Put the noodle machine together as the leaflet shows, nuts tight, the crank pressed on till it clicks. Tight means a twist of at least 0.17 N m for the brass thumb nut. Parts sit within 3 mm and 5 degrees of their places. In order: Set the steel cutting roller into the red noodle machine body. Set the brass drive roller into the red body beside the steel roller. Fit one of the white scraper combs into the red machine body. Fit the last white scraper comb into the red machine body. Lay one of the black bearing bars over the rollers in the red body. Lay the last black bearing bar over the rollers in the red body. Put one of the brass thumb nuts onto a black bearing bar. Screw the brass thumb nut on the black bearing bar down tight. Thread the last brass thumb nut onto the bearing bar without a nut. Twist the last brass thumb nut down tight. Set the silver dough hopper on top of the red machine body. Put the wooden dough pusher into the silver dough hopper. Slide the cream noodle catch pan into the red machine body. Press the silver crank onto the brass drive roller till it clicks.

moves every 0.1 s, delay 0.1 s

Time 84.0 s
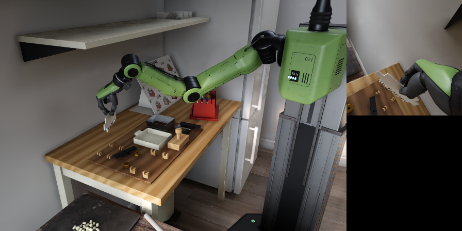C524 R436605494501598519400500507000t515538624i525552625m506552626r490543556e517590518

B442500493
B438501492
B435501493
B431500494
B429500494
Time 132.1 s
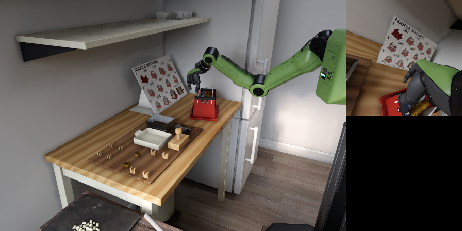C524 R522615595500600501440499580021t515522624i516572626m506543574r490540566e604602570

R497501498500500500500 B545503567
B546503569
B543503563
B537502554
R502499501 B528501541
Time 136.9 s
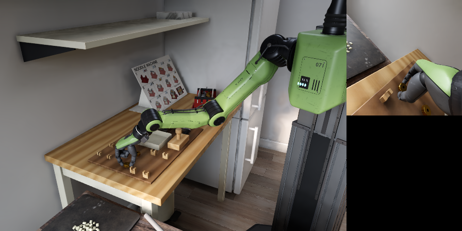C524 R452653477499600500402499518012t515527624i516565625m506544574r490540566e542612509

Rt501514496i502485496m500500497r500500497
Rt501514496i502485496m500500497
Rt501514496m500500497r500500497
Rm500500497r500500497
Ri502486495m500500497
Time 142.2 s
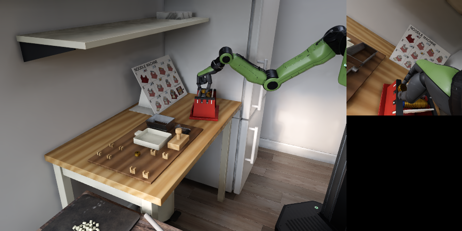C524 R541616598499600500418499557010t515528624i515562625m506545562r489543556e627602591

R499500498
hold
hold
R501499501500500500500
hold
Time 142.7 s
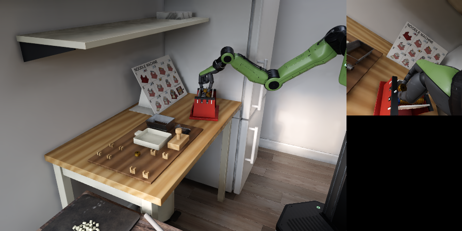C524 R542617600499600500418500558010t515528624i515562625m506545562r489543556e629602593

hold
hold
hold
hold
hold
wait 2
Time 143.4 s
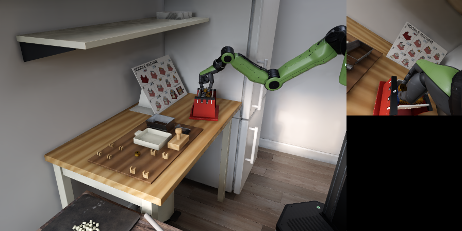C524 R542616600499600500418500558010t515528624i515562625m506545562r489543556e629601593

R499503497500499502500
R497506495500498504500
R498508496
R499507498500499501500
R500505499
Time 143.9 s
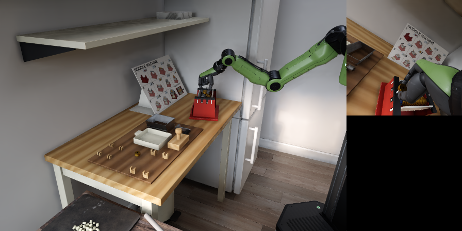C524 R541619599496600500417497556010t515528624i515562625m506545562r489543556e630603592

hold
hold
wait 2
Rt502514496
hold
hold
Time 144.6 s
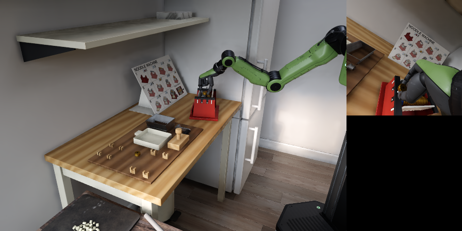C524 R541620599496600500417497556010t515528624i515562625m506545562r489543556e631604592

R500501500
R500504499
R500505499
R500505500
R500505500
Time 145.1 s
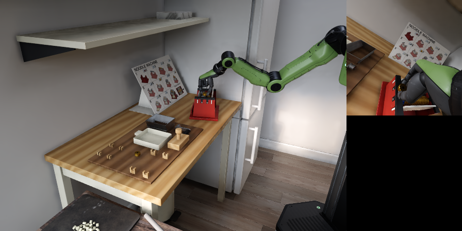C524 R541621599496600500417497556010t516528624i515562625m506545562r489543556e631604592

R500505500
hold
R500501499
R500500499
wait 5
Rt500507499i501493498
Rt499500500i500499500
Rt500498500i500501500
Rt500497500i500503500
hold
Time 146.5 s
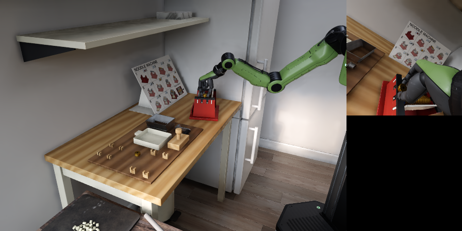C524 R541623599496600499417497556012t515527624i515563626m506545562r489543556e632605592

hold
Rt500501500i500502500m500500502r500499503
Ri500502500m500499507r500499505
R502499494501497499500m500499505r501499505
R504498482501493497500m500499507r501499506
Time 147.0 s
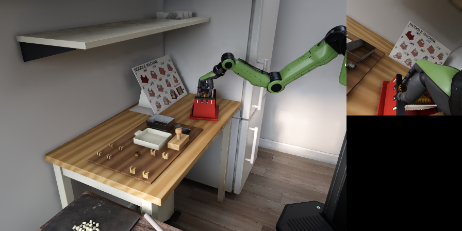C524 R541623598496600500417497555015t515526624i515567625m506544566r489542559e632605592

R504498485501495496500m500501504r500499505
R503499503500501497500r500499504
R507500515500506499500m500500502
R516500515500508500500i499496499
R511500516500507500500i499494499
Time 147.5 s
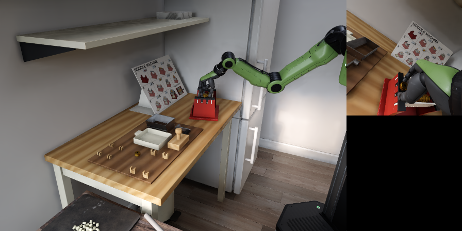C524 R544623597500600500416499555017t515526624i515573626m506544572r490540565e632605591

R490500519i500491498m500499501
R479499512500500500500i500496499
R486500495500496500500i500501500m500500502
R491500485500493500500
R485500485500492500500t505503500
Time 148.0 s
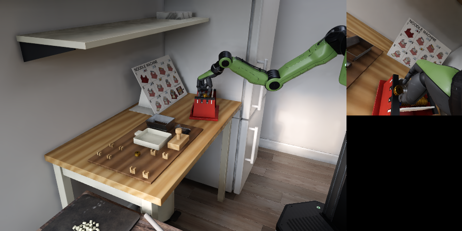C524 R540623601500600500417500555017t510523624i515567625m507543574r490540565e630602593

R490500485500494501500t506505500
R510500481500496501500t507509499
R521501488500500500500t504508499
R515500506500505500500t500501500
R509499516500508500500
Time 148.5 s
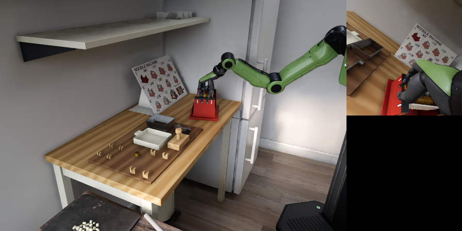C524 R543623594500600500413500550013t517528624i515569625m507544574r490540565e631605589

R515501515500508499500
R510501515500507499500t499499500i500494499
R491500519500504500500t499499500i500492499
R480499512500500500500r500500501
R486500494500495500500i500499500
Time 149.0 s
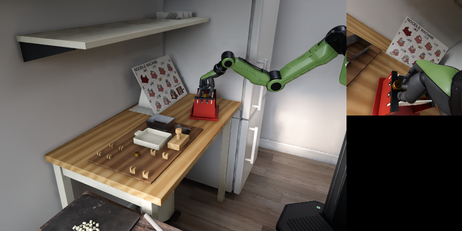C524 R543623603500600500419500559014t515527624i515567625m507544574r490540565e632604594

R490500484500493500500i500501500
R485499485500492501500t505502500
R490499485500494501500t506505500
R510500481500496501500t507509499
R521501489500500500500t503507499
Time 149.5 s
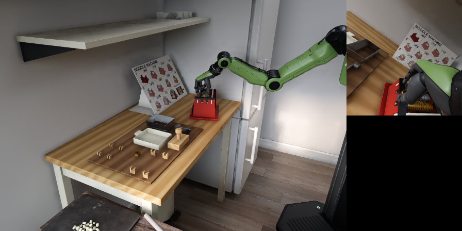C524 R538622596500600500413500550017t515524625i515567625m507544574r490540566e628601589

R515500506500505500500t500501500
R510499516500507500500t498499500
R516501515500508499500
R510501515500507499500i499494500
R490500519i500492499
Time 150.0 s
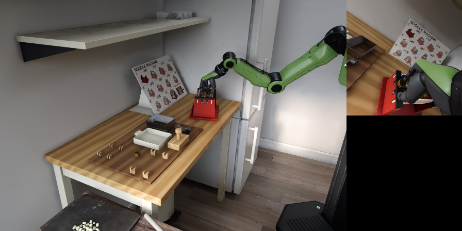C524 R546623599500600500418500557017t515526624i515573626m507544574r490540566e633606593

R479499512500500500500
R486500494500496500500i500499500
R491500484500493500500i500501500
R485499485500492501500t505502500
R490500484500493501500t507505500i500501500
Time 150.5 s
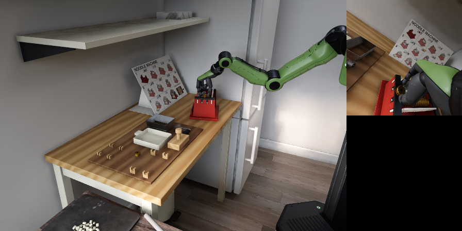C524 R539623599501600500415500553019t509521624i515567625m507544574r490540566e629602591

R510501480t508510499
R521502489500500500500t504507499
R515499507500505500500t500501500
R510498516500507500500t498499500
R516501515500508499500
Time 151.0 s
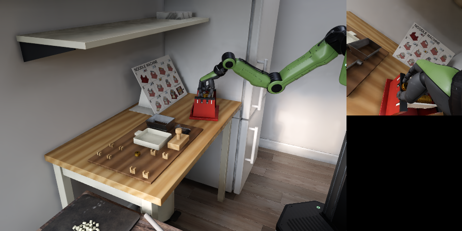C524 R543623595499600500414499551014t517528624i516570626m507544574r490540566e631605590

R510501515500507499500i500494499
R490500519i500492499
R479499512500500500500
R486500494500496500500i500499500
R491500484500493500500i500501500
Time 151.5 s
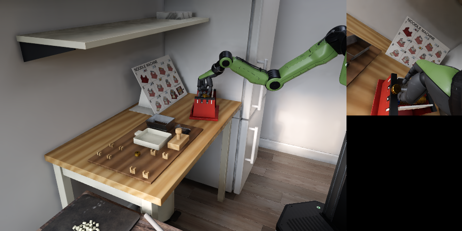C524 R541623603500600500418500558016t513524624i515566625m507544574r490540566e630602593

R485500485500492501500
R490500484500493501500t507504500
R509501480t508509500
R521501489500500500500t504507500
R515499507500505500500t500501500
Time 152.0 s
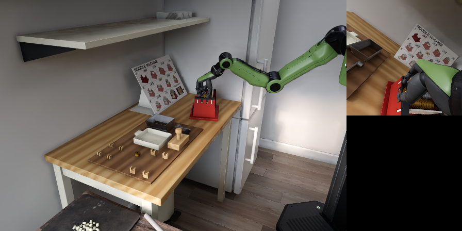C524 R541623593500600500413500549014t517526624i515567625m507544574r490540566e629603589

R510499516500507500500t498499500
R515501515500508499500
R510501515500507499500i499494499
R490500519500504500500i500492499
R480499512500500500500
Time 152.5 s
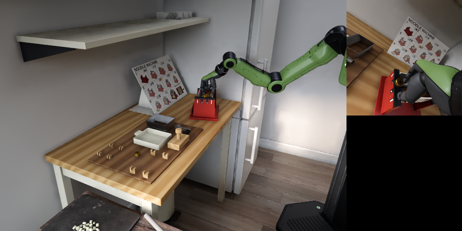C524 R545623601500600500419500559015t516526625i515568625m507544574r490540566e633605594

R486500494500496500500i500499500
R490500484500493500500i500501500
R485500485500492501500t504503500
R490499485500494501500t506505499
R510500481500496500500t506510499
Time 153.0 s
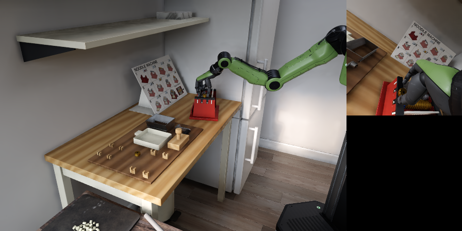C524 R538623598500600500414500551022t512518625i515567625m507544574r490540566e628602590

R521501488500500500500t503508499
R515500506500504500500t500501500
R510499516500507500500t499499500
R515501515500508499500
R512502509t499499500i500494499
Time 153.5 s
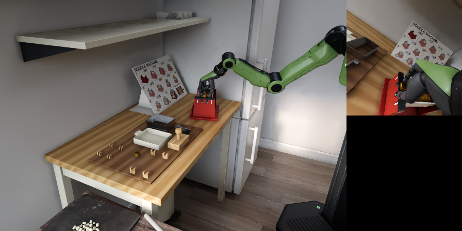C524 R544623597500600500416499555016t516527624i515573626m507544574r490540566e632605591

R494502501500499500500i500492499
R483502497500496500500i500493499
hold
R496501499
Ri500501500
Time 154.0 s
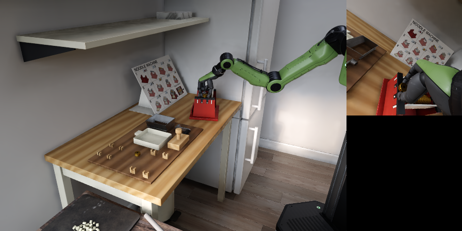C524 R542624598500600500416500554013t515526624i515565625m507544574r490540566e631604591

hold
Ri500502500
hold
R499499499
hold
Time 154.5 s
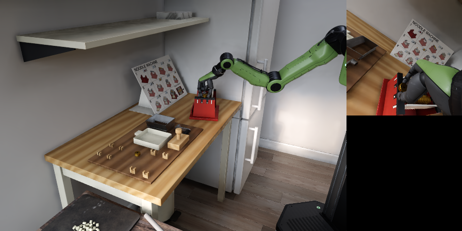C524 R542624598500600500416500554014t515526624i515567625m507544574r490540566e631604591

hold
R500500500
hold
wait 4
R503499488500497500500
R505497480500494500500
